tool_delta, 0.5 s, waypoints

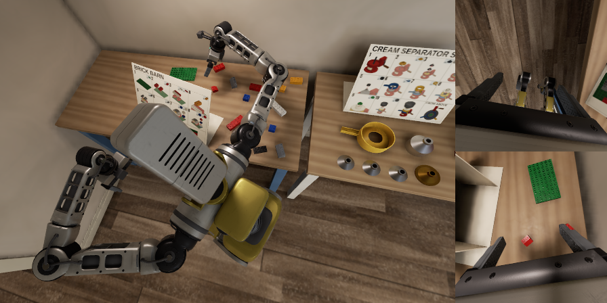R -172 758 805, -46 88 6, 13 0 99, 110. L -467 739 225, 0 100 0, 53 0 85, 110. Base. Camera 907, -9 92 39, 100 10 0

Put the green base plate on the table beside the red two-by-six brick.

R499500499500500500500 L499500500500500500500 B534500513
